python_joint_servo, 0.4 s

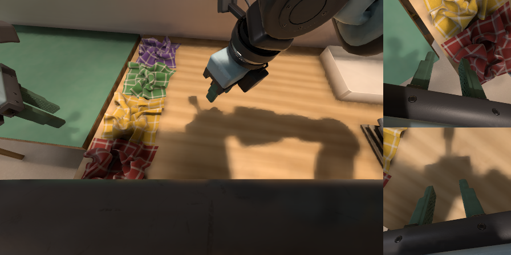R joints 143 33 -95 123 96 -76 54, 432 -63 959, 21 18 -96, 61 -79 -1, 37. L joints 121 79 -70 135 104 -91 5, 376 299 949, 12 -18 -98, -79 -61 2, 38. Torso joints 333. Base. Head 0 62. Camera 202 0 1214, 47 0 -88, 0 -100 0
right.servo_j([2.504, 0.570, -1.657, 2.149, 1.678, -1.321, 0.937])
right.gripper.move(0.037)
left.servo_j([2.120, 1.381, -1.230, 2.360, 1.806, -1.581, 0.091])
left.gripper.move(0.038)
torso.move(0.333)
base.move(0.000, 0.000, 0.000)
head.move(0.000, 1.080)

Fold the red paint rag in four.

right.servo_j([2.469, 0.447, -1.654, 2.143, 1.637, -1.248, 0.845])
left.servo_j([2.059, 1.397, -1.247, 2.348, 1.803, -1.533, -0.204])
left.gripper.move(0.035)
